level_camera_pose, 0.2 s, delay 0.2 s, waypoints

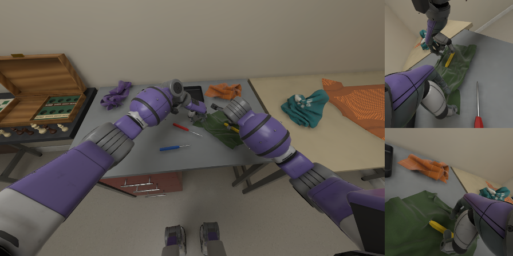R 196 503 376, 0 100 0, 62 1 78, 15, tips 17 26 107, 18 68 108, 6 43 74, -10 40 66. L 27 511 402, 0 100 0, -99 0 -12, 16, tips 15 -25 124, 16 -69 125, 6 -43 74, -10 -40 66. Base. Head -5 55. Camera 1342, 0 82 57, 100 0 0
R549626344500600500562501578015t500500500i500500500m500500500r500500500 L507628351500600500401500488016t500500500i500500500m500500500r500500500 B500500500 E500500

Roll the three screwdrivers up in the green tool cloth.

R549629344500600500561500579015i499501500m500499500r500499500 L507629351500600500401500488016 B501500500
